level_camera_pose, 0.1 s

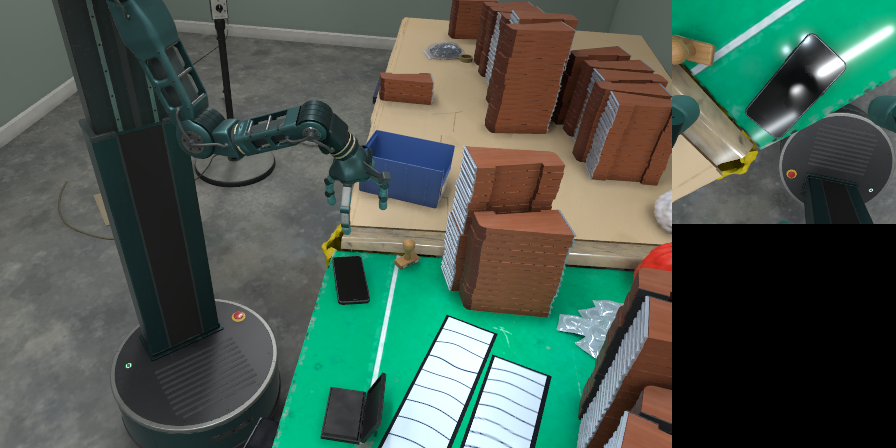R 51 739 1003, 7 100 -3, -96 6 -28, 118, tips 0 -68 152, 58 34 152, -58 34 152. Camera 1705, 1 61 79, 100 -2 0
R513685501507600497404506472118t500500500i500500500m500500500

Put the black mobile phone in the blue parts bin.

R509690496501600500401501488119
